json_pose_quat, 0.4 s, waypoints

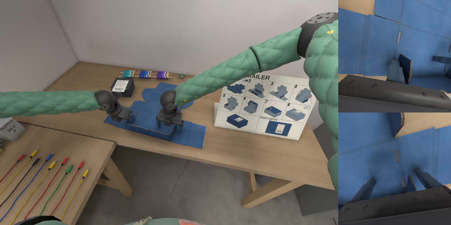R 596 17 15, 0 0 -100, -28 -96 0, 109. L 627 235 31, 21 -31 -93, -33 -91 23, 0. Base. Head 2 48. Camera 137 6 657, 66 2 -75, 3 -100 0
{"right": {"position": [0.596, 0.017, 0.015], "rotation": [0.001, -0.990, 0.141, 0.002], "gripper": 0.109}, "left": {"position": [0.627, 0.235, 0.031], "rotation": [0.139, 0.970, -0.153, 0.130], "gripper": 0.000}, "base": [0.000, 0.000, 0.000], "head": [0.034, 0.837]}

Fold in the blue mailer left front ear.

{"right": {"position": [0.596, 0.016, -0.003], "rotation": [0.000, -0.990, 0.141, 0.003], "gripper": 0.110}, "left": {"position": [0.597, 0.194, 0.031], "rotation": [0.139, 0.970, -0.153, 0.132]}, "head": [0.036, 0.836]}
